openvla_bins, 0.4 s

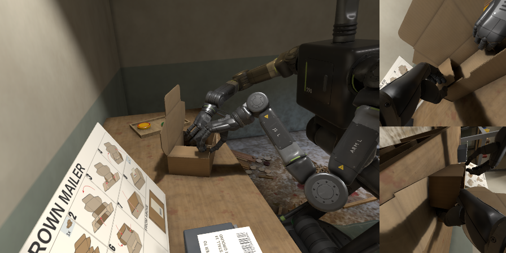R 8 67 1018, -64 73 25, 7 37 -93, 0, tips 20 45 122, 20 57 126, 5 53 125, -12 49 122, -28 50 108. L 69 80 812, -27 93 25, 96 29 -3, 11, tips 16 -40 120, 21 -63 123, 4 -69 124, -13 -77 122, -27 -77 110. Base. Camera 1277, -6 -92 -39

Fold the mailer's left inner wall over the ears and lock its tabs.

127 127 128 129 120 147 0 128 128 128 128 128 128 128 128 128 128 128 128 128 128 128 128 128 128 128 128 128 148 128 144 131 128 115 129 128 117 129 128 119 128 128 116 128 128 128 128
